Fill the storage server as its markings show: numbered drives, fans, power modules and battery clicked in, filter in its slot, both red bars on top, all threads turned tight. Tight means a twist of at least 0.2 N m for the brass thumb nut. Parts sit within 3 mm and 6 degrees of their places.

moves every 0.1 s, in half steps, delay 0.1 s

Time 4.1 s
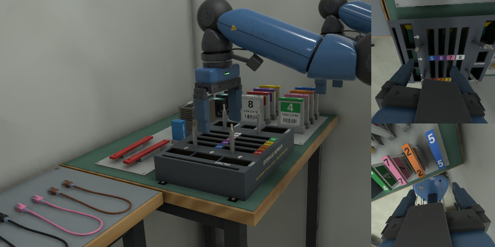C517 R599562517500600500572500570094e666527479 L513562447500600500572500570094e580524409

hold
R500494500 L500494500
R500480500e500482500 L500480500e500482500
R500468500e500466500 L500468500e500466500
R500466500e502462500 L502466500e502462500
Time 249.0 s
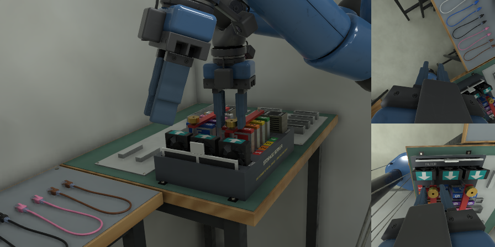C517 R518559434500600500402500521034e592508462 L488531361468594490471500596025e570522386

R502500500500396500500
R502498500500398500500
R500498500500398500500
R500500500500398500500
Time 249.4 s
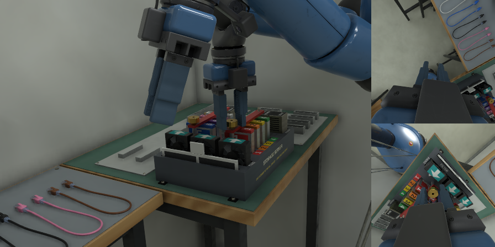C517 R518559434500600500416500446034e592508462 L488531361468594490471500596025e570522386

R500500500500398500500
R500500500500400500486
R500500500500408500500
R500500500500422500500
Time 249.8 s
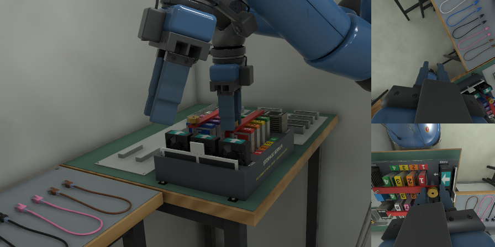C517 R518559434501600500476500403034e592508462 L488531361468594490471500596025e570522386

R500498500498454500500
hold
hold
hold
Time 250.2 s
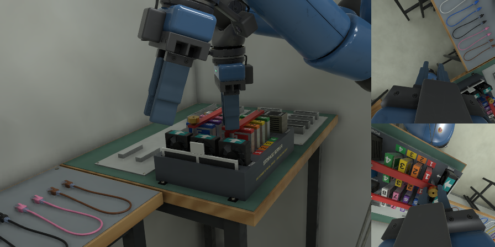C517 R518559434501600500504500400024e592508462 L488531361468594490471501596025e570522386

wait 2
R502500500500534500500
R502500500500572500500
R502500500502594500500
R502500498502604500500
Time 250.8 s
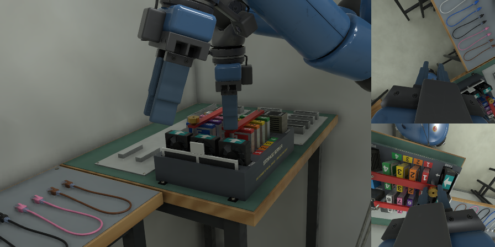C517 R518559434500600500469500405024e592509463 L488531361468594490471501596025e570522386

R502500498500608500500
R502500498500610500500
R500500498500610500500
R500500496500610500500
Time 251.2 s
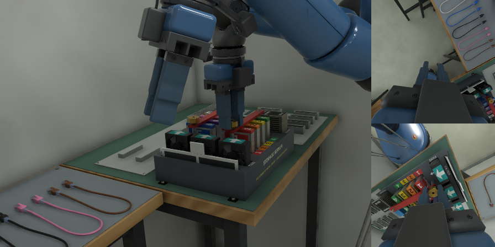C517 R518559435500600500409500458024e593509463 L488531361468594489471501596025e570522386

R500500496500610500500 L500500498
R498500496500610500500
R498500496500610500500
R498500496500610500500
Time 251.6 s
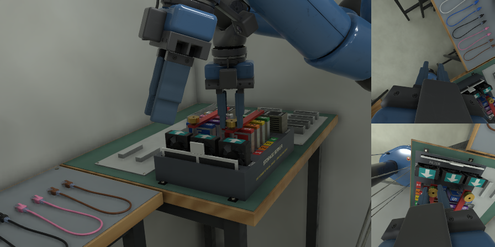C517 R519559435500600500408500539024e593509463 L488531361467594489471501596025e570522386

R498500496500610500500
R496500496500610500500
R496500498500610500500
R496500498500608502500
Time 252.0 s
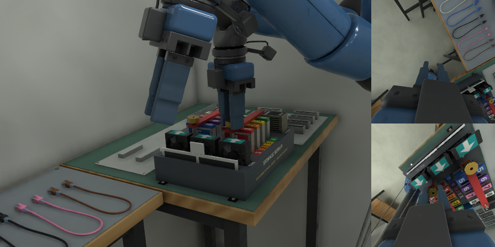C517 R519559434501600500468500595024e592509462 L488531361467594489471500596025e570522386

R496500498500610502500
R496500498500610502500
R496500500500610502500
R496500500500610502500
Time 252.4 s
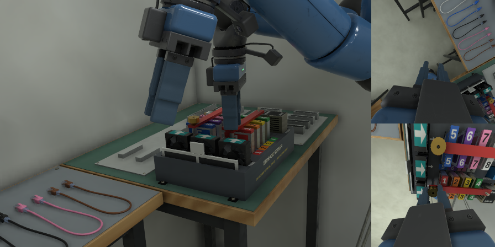C517 R519559434501600500548500588024e593509462 L488531361467594490471500596025e570522386

R496500500500610500500
R496500500500610500500
R496500502502610500500
R498500502502610500500
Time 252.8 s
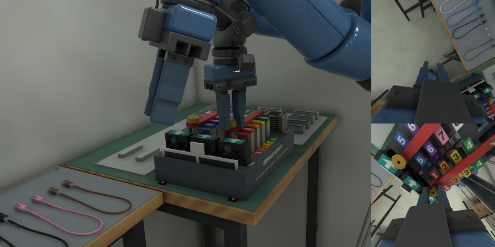C517 R519559434501600499597500523024e592509462 L488531361467594490471500596025e570522386

R498500502502612500500
R498500502502610500510
R500500502502598500500
R500500502500576500500
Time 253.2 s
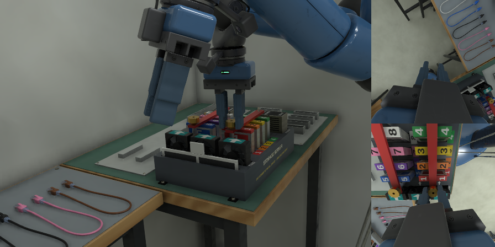C517 R518559434500600500583499444024e592508462 L488531361468594490471500596025e570522386

R500500500500516500500
R500500500500454500500
R500500500500416500500
R500500500500402500500
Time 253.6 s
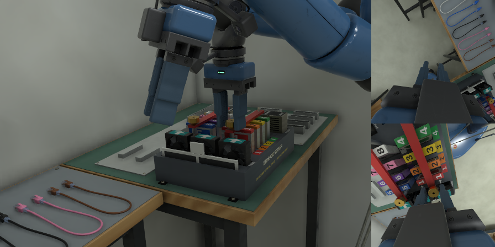C517 R518559434501600500584499446034e592508463 L488531361468594490471500596025e570522386

R500498500500398502500
R500498500500398500500
R502500500500398500500
R500500500500398500500
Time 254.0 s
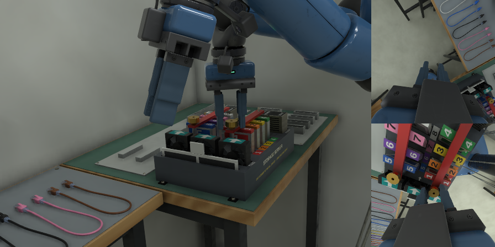C517 R518559434500600500598500520034e592509462 L488531361468594490471500596025e570522386

R500500500500398500500
R500500500500398500500
R502500500500398500500
R502498500500398500500
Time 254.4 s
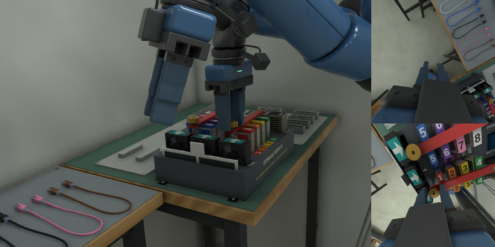C517 R518559434500600500555500583034e593509463 L488531361468594490471500596025e570522386

R500498500500398500500
R500500500500398500500
R500500500500398500500
R500500500500398500500
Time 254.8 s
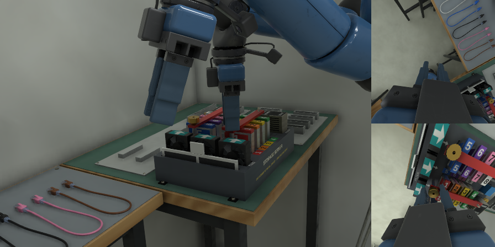C517 R518559434500600500481500598034e593509463 L488531361468594490471500596025e570522386

R500500500500398500500
R500500500500396500500
R500498500500396500500
R500498500500398500500
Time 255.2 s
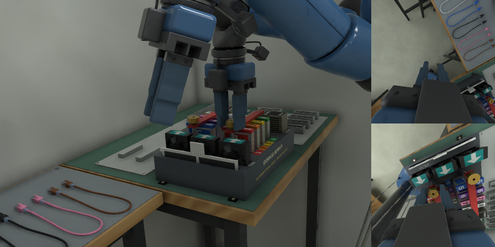C517 R518559434500600500417500556034e593509463 L488531361468594490471500596025e570522386

R500500500500398500500
R502500500500398500500
R500500500500398500500
R500500500500398500500
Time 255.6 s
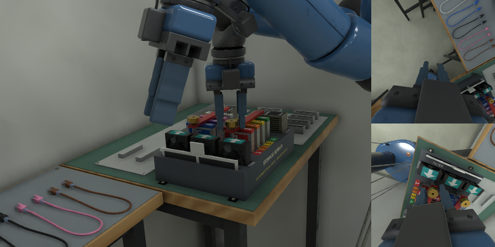C517 R518559434500600500402500482034e592509463 L488531361468594490471500596025e570522386

R500498500500398500500
R500498500500398500500
R500500500500398500500
R502500500500400500486
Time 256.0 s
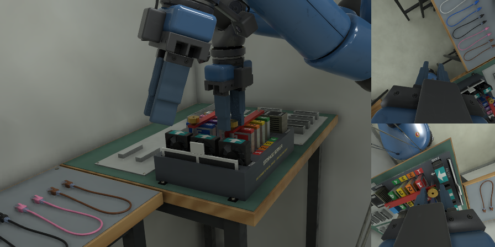C517 R518559434501600500443500418034e592508462 L488531361468594490471500596025e570522386

R502500500500408502500
R500500500500424500500
R500500500500456500500
R500498500498484500500
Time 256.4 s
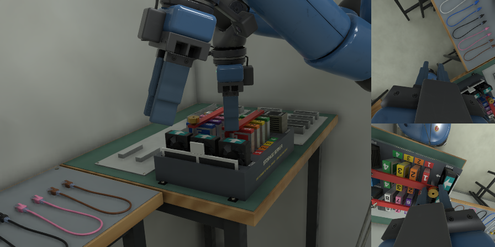C517 R518559434500600500502500400025e592509462 L488531361467594490471500596025e570522386

hold
R500498500500500500500
hold
hold
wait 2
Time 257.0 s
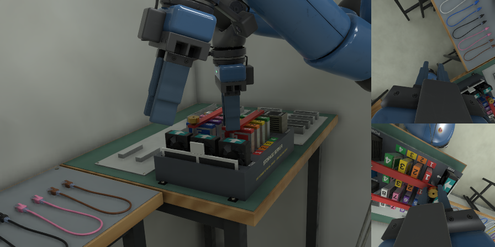C517 R518559434501600500505500400025e592509463 L488531361468594490471500596025e570522386

hold
R498496500
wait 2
R498496500500534500500
R498496500500568500500
R498496500502586500500
R498496500502598500500
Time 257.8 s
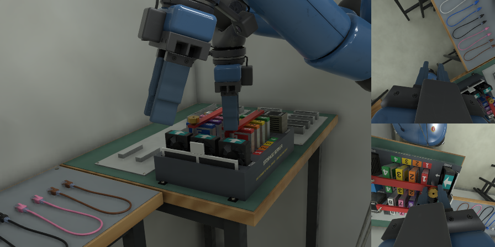C517 R518559434501600500464500407025e592508463 L488531361467594490471500596025e570522386

R498496498500602502500
R498496498500604502500
R498496498500604500500
R498496498500604500500
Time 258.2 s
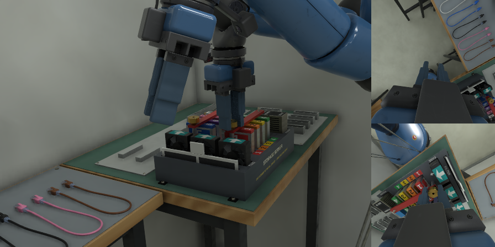C517 R518559434500600500409500459025e592509463 L488531361467594490471501596025e570522386

R498496498500604500500
R498496498500604500500
R498496498500604500500
R498496498500604500500
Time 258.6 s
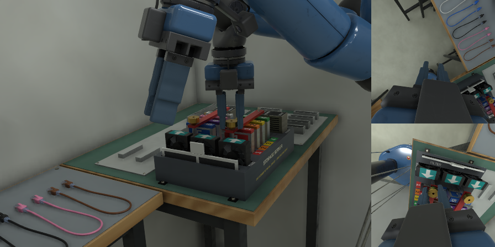C517 R519559434500600500406500535025e593509463 L488531361467594490471500596025e570522386

R498496498500604500500
R498496498500604500500
R498496498500604500500
R498496498500604500500
